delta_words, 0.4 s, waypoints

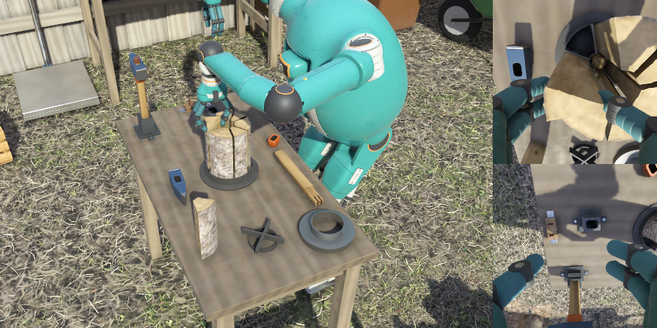R -119 803 1700, 0 100 -1, 40 -1 -91, 63, tips 0 -40 146, 12 39 146, -12 39 146. L -106 954 1362, -2 100 1, 95 2 32, 42, tips 0 29 145, 12 -31 146, -12 -30 146. Base. Camera 1879, 0 63 77, 100 1 0

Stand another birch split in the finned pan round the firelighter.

R right 0 open 1t500499500i500500500m500500500 L right 3 down 19 away 2 close 15t500466486i500530490m500529490 B500500500
